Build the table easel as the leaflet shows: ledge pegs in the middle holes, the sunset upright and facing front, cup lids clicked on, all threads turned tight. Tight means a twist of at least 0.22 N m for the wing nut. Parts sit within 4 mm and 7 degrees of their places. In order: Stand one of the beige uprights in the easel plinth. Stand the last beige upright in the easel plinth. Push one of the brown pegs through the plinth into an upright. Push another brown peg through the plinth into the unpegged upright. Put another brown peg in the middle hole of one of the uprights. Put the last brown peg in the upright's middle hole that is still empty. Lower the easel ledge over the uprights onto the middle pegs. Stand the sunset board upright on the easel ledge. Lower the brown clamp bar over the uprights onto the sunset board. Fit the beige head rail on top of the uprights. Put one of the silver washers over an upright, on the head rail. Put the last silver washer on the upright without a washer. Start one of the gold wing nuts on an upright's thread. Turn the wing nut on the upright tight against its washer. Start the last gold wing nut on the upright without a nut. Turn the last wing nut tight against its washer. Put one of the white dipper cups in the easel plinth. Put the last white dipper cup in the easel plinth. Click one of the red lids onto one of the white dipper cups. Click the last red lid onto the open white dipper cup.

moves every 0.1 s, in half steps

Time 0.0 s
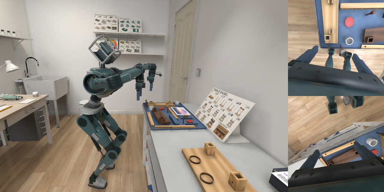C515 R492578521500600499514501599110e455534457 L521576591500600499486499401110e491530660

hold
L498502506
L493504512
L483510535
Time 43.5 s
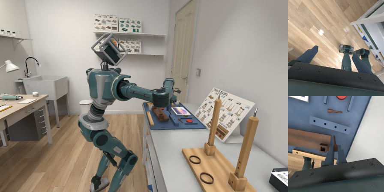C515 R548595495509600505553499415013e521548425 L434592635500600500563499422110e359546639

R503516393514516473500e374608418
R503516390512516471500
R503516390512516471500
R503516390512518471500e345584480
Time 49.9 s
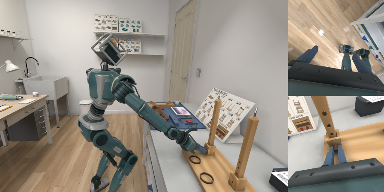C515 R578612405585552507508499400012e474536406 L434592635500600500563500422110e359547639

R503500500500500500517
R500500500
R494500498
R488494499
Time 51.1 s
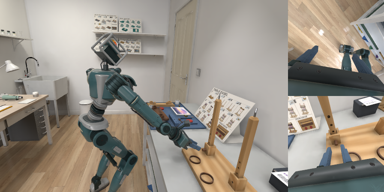C515 R569606405585552507508499400029e466527407 L434592635500600500563500422110e359547639

hold
hold
hold
R502494504500500500490
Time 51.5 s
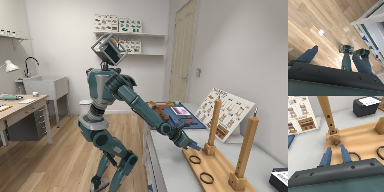C515 R569606405585552507508499400029e467527407 L434592635500600500563500422110e359547639

R504486511e486504499
R505476522499502502500e461526495
R508468532500502503500e439570490
R507468539502504504500e433604491
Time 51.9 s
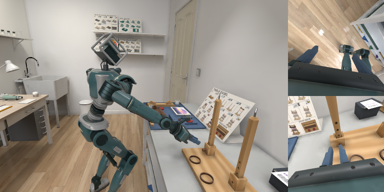C515 R570601410585553506507499400019e459534406 L434592635500600500563500422110e359547639

R507476546499510504500
R507482549499516504500
R507488556499522504500
R507496569501528506500
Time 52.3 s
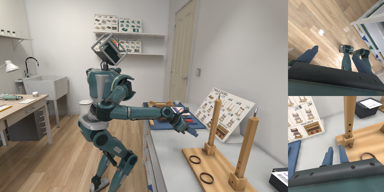C515 R572597420583555496496499400019e453559406 L434592635500600500563500422110e359546639

R508500580501534506500
R507502585501538506500
R506502586502538507500
R504504585502538507500
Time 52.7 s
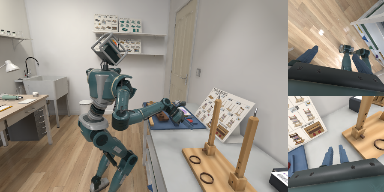C515 R573597441576559473467499406019e470571408 L434592635500600500563500422110e359546639

R504504585502538507500e650464514
R504504585504538508500e663426526
R501504585504538508500e665408549
R500504587503538505500e657416573
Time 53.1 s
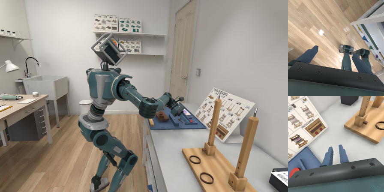C515 R574598459563563454442499418019e504558414 L434592635500600500563500422110e359546639

R502504591503536505500
R504504592505536507500
R502504591508536506500
R501504592506536505500
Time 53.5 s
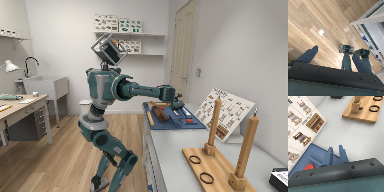C515 R574598478547567442422499437019e530545436 L434592635500600500563500422110e359547639

R501504592506536505500
R501504592508536503500
R499506591508536503500
R501508590508534503500e528486609
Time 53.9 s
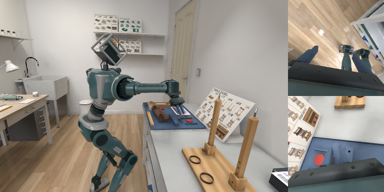C515 R575600498527570434408499461019e542541461 L434592635500600500563500422110e359547639

R503514587506530502500e517474605
R505524575507522501500e509484591
R505532558504514501500
R506528535
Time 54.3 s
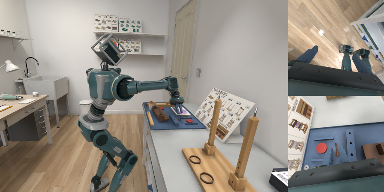C515 R575604512517572433403500475019e545539481 L434592635500600500563500422110e359547639

R504518518503500500500
R501508506
hold
R501500498
hold
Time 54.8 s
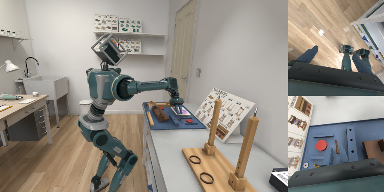C515 R576607514517573434403500475019e545540483 L434592635500600500563500422110e359547639

hold
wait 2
R500504500
R500512500
R500524500
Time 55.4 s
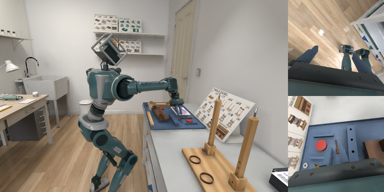C515 R576608514517573434403500475019e545541483 L434592635500600500563500422110e359547639

R500534500
R501540498499500502500
R501538498
R500530500
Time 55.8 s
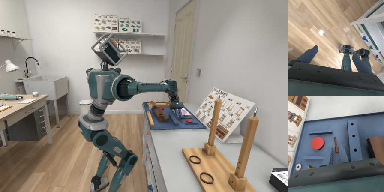C515 R576616514517573434403499475019e545545485 L434592635500600500563500422110e359547639

R499520502
R500512500
R500506500
hold
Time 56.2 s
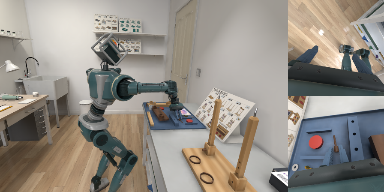C515 R576619514517573434403499475019e545547486 L434592635500600500563500422110e359547639

hold
R500500500500500500480
hold
hold
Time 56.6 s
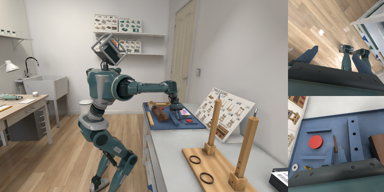C515 R576619514517573434403499475012e545547486 L434592635500600500563500422110e359547639

hold
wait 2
R500496500
R500490500
R500478500
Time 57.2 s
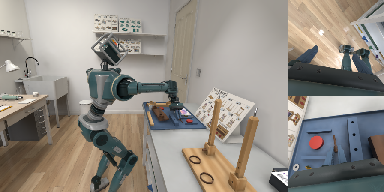C515 R576617514517573434403499475012e545546486 L434592635500600500563500422110e359547639

R502468501
R500464500
R500466500498500499500
R500476500
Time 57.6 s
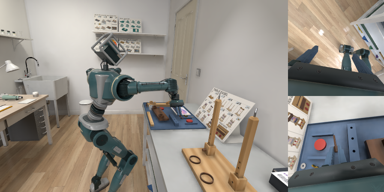C515 R576610514517573433403500475012e545543484 L434592635500600500563500422110e359547639

R500486500
hold
R500498500
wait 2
B498498500
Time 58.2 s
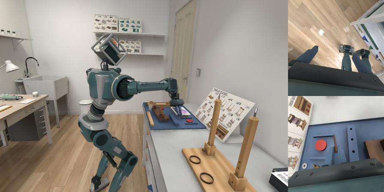C515 R576609514517572433403500475012e545542484 L434592635500600500563500422110e359547639

B494492500
B489484500
B484476500
B480471501
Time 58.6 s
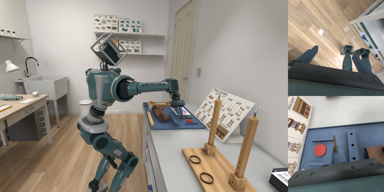C515 R577609507517572433403500475012e546542476 L435592627500600500563499422110e360547632

B479470501
B480472501
B484476500
B488483500
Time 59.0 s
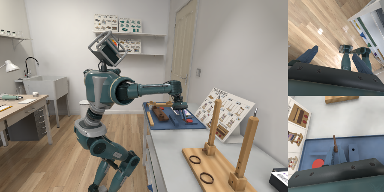C515 R578609492517573433403500475012e547542462 L436592612500600500563500423110e361547617

B494491500
hold
hold
hold
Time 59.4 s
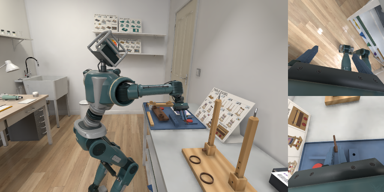C515 R578609489517572433403500474012e547542459 L436592610500600500563500423110e361547614

hold
hold
hold
R496498492500498500500
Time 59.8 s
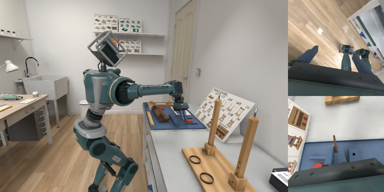C515 R578609489517572433403500475012e547542459 L436592610500600500563500423110e361547614

R491498480500494500500
R483494456498488499500
R474490433498482499500
R464488416499478502500
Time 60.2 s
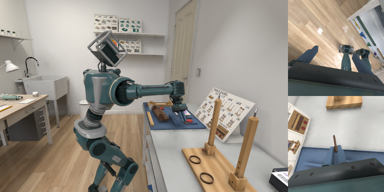C515 R573607478525572436407500464012e546540448 L436592610500600500563500423110e361547614

R459488407497476500500
R457488403497474500500
R457488403497474500500
R459488404497474500500
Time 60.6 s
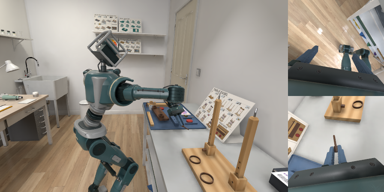C515 R564604457538572441416500446012e539541422 L436592610500600500563499423110e361547614

R459488407497474500500
R463490405498474499500
R470494402498472499500e371560380
R484498398498472499500e348544395
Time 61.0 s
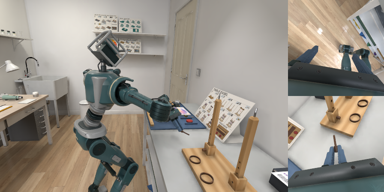C515 R557603437549571450429500430012e516553395 L436592610500600500563499423110e361546614

R496500392497472498500
R503504393497470498500
R503504396497468498500
R505504394498468499500
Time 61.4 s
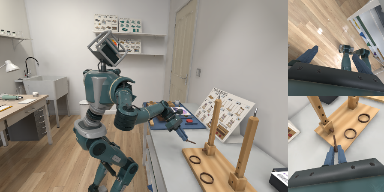C515 R557603414560570461447499415012e479556380 L436592610500600500563500423110e361546614

R505506394498468499500
R503508396500468497500
R503508396500468497500
R503508396500468497500e454412512
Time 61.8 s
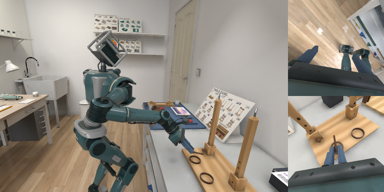C515 R558605394567569474466498406012e453548381 L436592610500600500563500423110e361546614

R504506398501468498500e497380513
R502504407501472498500e533380516
R503504416500476497500
R506506421500476497500
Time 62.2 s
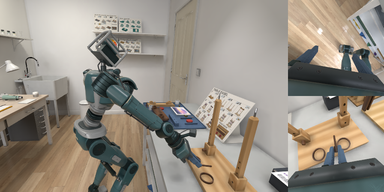C515 R558606371572568491489499401012e459523385 L436592610500600500563500423110e361547614

R511506422500476497500
R515508426500476497500
R526512439501480498500
R536516454501484498500
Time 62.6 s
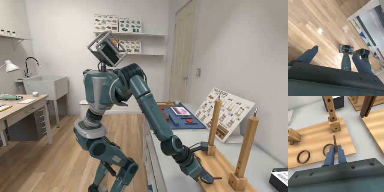C515 R563609356573568503505500400012e484515389 L436592610500600500563500423110e361547614

R534514473500490500500
R523510487
R511504496
hold
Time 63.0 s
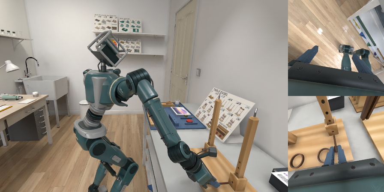C515 R567610353573568505508499400012e491519388 L436592610500600500563500423110e361547614

hold
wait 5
R503500500
R509500502
R513500503
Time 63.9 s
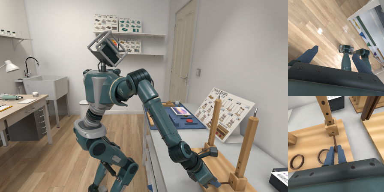C515 R568610354573568505508499400012e491519388 L436592610500600500563500423110e361547614

R515500504
R516500502
R514500501
R514500501
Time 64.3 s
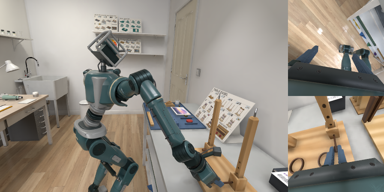C515 R571610354573568505508499400012e493520389 L436592610500600500563500423110e361547614

R512500501500500497500
R510500500
R507500501500500500500
hold
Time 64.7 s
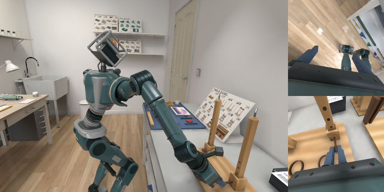C515 R573610355574567506508499400012e495521389 L436592610500600500563500423110e361547614

hold
hold
R503500500
R506500499
R512500501
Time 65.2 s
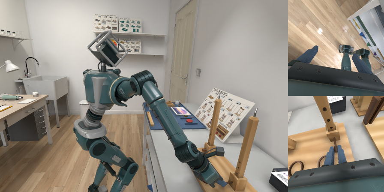C515 R574610354574567505508499400012e495521389 L436592610500600500563500423110e361547614

R519500502
R526500503
R528500504
R526500503
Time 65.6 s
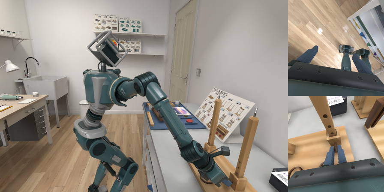C515 R579610355574567505508499400012e498522390 L436592610500600500563500423110e361547614

R523500503
R519500502
R514502501
R510500500
